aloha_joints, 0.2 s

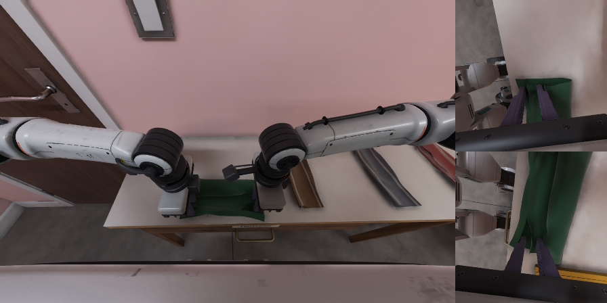R joints 88 31 -100 128 82 -83 6, 305 -88 818, -1 0 -100, 100 2 -1, 25. L joints 81 36 -94 132 -101 88 7, 294 109 818, -1 0 -100, 100 2 -1, 27. Torso joints 308. Base. Head 0 52. Camera 145 0 1270, 61 0 -79, 0 -100 0
[1.422, 0.634, -1.646, 2.305, -1.764, 1.531, 0.127, 0.21, 1.528, 0.545, -1.738, 2.234, 1.431, -1.445, 0.108, 0.19, 0.308, 0.000, 0.000, 0.000, 0.000, 0.909]

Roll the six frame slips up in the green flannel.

[1.421, 0.635, -1.654, 2.299, -1.769, 1.523, 0.121, 0.19, 1.519, 0.545, -1.740, 2.231, 1.419, -1.443, 0.107, 0.19, 0.311, 0.000, 0.000, 0.000, 0.000, 0.909]
